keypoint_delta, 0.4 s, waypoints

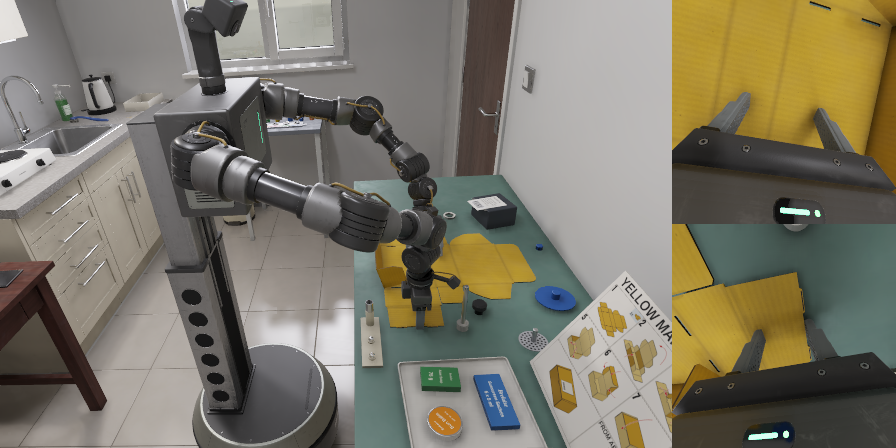R 167 815 891, 0 100 6, -3 6 -100, 56. L 236 811 1182, -2 87 -50, -100 0 4, 89. Base. Camera 829, -3 50 87, 100 7 0

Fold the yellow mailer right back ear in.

R502487488498486530500506541 L499512497496500500505500500 B500500500
